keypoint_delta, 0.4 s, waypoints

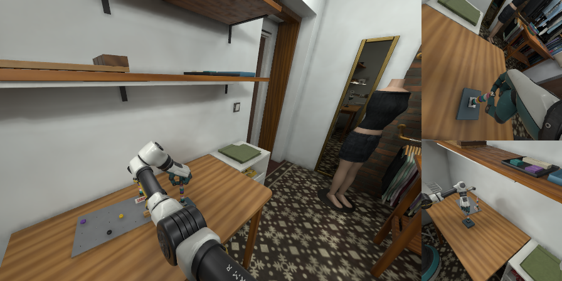R -121 464 542, 0 100 0, 92 0 38, 3, tips 17 33 106, 18 58 108, 7 45 62, -10 42 56, -22 42 51. Base. Camera 628, 1 40 92, 100 -3 0

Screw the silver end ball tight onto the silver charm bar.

R500500500498500494503500505t500499500i500501500m500499500r500499500l501499500 B500500500
